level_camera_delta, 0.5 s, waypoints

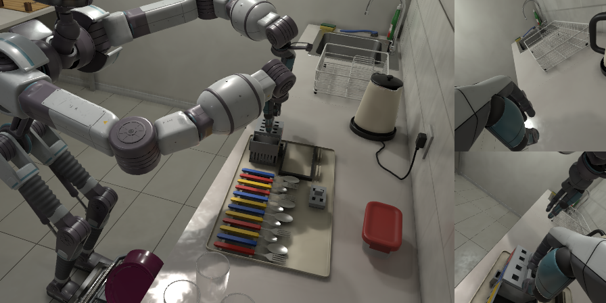R 192 679 1192, 3 100 1, 28 -2 96, 8, tips 21 38 153, 23 77 155, 9 55 78. L 258 623 1426, 0 100 0, -27 0 -96, 25, tips 21 -36 153, 30 -81 155, 5 -81 155. Base. Camera 1699, 4 56 83, 100 -7 0

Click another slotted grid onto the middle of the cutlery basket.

R500501500500500500504t501497500i500503500m500500500 L500500500500500500501t500500500i500500500m500500500 B500500500
